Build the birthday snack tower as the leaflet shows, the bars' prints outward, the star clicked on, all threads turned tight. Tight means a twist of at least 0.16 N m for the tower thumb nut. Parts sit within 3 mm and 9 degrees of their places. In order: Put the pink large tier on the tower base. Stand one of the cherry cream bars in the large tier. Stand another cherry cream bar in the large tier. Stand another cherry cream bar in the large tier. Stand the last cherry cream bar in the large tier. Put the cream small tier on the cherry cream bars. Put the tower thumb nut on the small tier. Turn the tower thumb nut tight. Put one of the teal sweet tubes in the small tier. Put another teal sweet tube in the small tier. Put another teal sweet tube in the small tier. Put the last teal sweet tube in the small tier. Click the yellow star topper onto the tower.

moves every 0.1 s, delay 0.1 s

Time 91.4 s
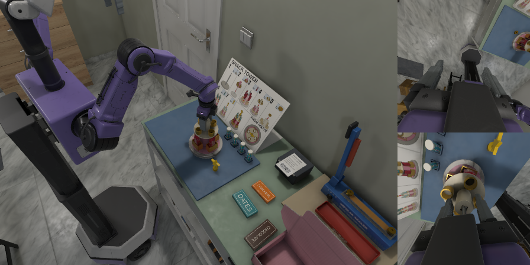C549 R505724452500600500457500410062e451613421 L405632540500600500567500426094e330612526

R500499500
R499492500
R498482500500501500500
R490468502500504500500
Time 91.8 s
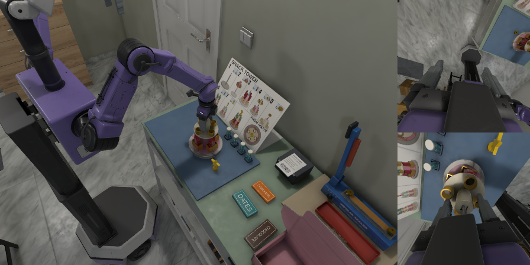C549 R505724452500600500457500410062e450613421 L405632540500600500567500426094e330612526

R479459506500507500495
R466458516500513500500
R458466527500519500496
R462487538500523501500
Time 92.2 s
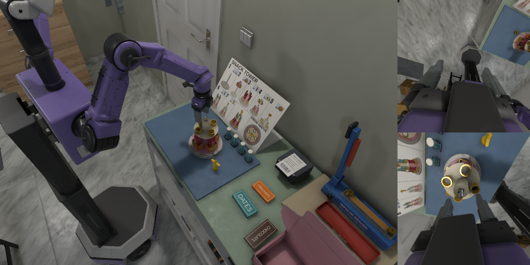C549 R499711455501600500449501414052e442608419 L405632539500600500567500426094e330612526

R472511545500524501500e487510528
R488535546500522501500e512522529
R501552542500519501500e526531532
R510563534500515500500e532539533
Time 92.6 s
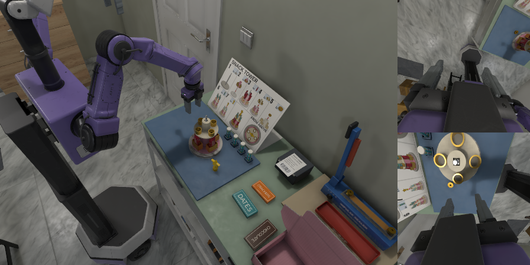C549 R491714468500600500429500429052e435609426 L404632540500600500567500426094e330612526

R514568528501513500497e532545534
R517571523501511500500
R518570519501510500500
R518563515501508499500
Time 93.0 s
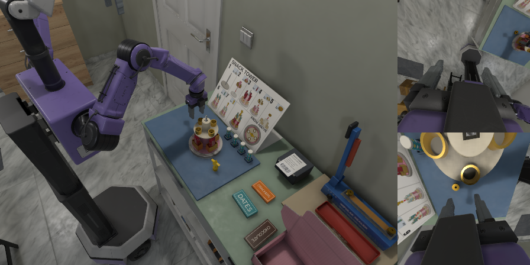C549 R494732476499600499421499439049e445622436 L405632540500600500567500426094e330612526

R515554511501506499500
R511539506
R507526503501502499500
R504515501
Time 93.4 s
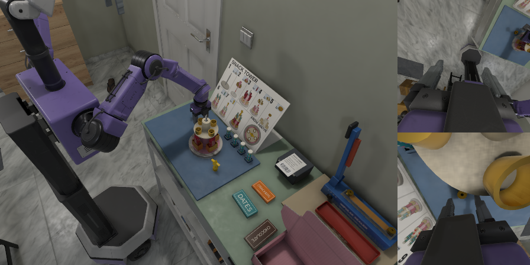C549 R499751480499600500416499446049e453636443 L405632540500600500567500426094e330612526

R502509501
R501506500
hold
R500502500
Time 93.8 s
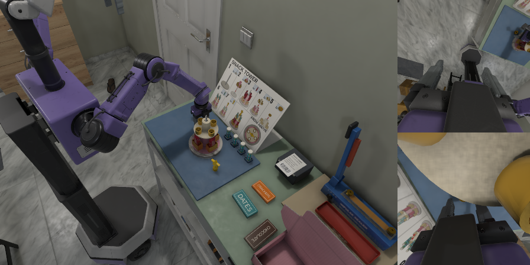C549 R500754481500600500416500446049e454639444 L405632540500600500567500426094e330612526

R500501500
hold
hold
R500506500
R500513500
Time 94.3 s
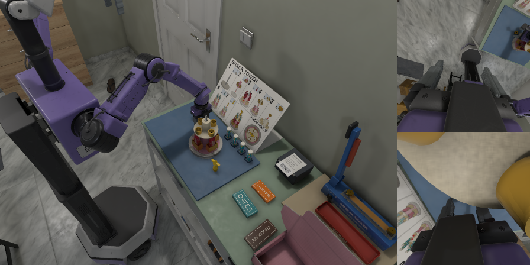C549 R500755481500600500416500446049e454640444 L405632540500600500567500426094e330612526

R500518500
R500519499
R500513500
hold
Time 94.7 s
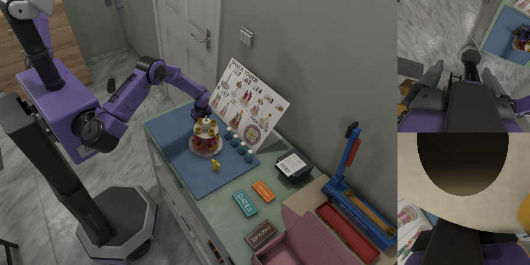C549 R500760481500600500416500446049e455643445 L405632540500600500567500426094e330612526

hold
hold
R500500500500500500460
R500501500500500500460
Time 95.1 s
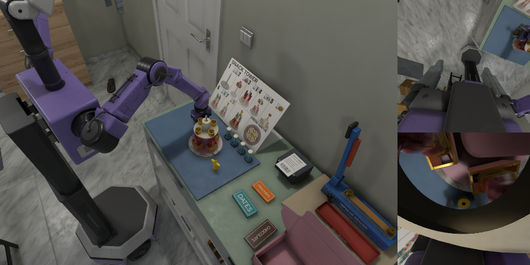C549 R500761481500600500416500446049e455644445 L405632540500600500567500426094e330612526

R500501500500500500460
R500501499500500500473
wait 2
R500493500
R499483499
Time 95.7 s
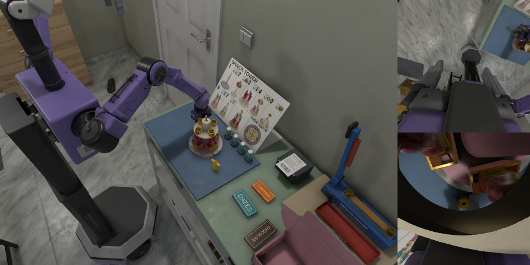C549 R500761481500600500416500446027e455644445 L405632540500600500567500426094e330612526

R494465496500498500500
R488450492500495500500
R482439487499493500500
R478434482499491501500
